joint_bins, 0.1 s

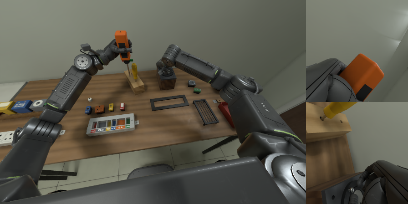R joints 73 34 -71 87 44 -70 17, 655 -158 116, 18 -32 -93, 88 48 0, 10, tips 14 24 90, 15 55 92, 5 37 62, -8 34 55, -18 33 50. L joints 54 31 -42 89 125 -28 22, 594 13 318, -20 -98 6, -96 18 -21, 26, tips 20 -3 104, 17 -44 99, 4 -38 92, -9 -37 91, -24 -43 90. Torso joints 660. Base. Camera 128 -11 522, 59 -9 -80, -15 -99 0

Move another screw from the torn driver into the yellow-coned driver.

127 128 128 128 128 129 128 31 128 128 128 128 128 128 128 128 128 128 128 128 128 128 128 128 128 128 128 128 128 128 33 128 128 128 128 128 128 128 128 128 128 128 128 128 128 128 128 128 128 128
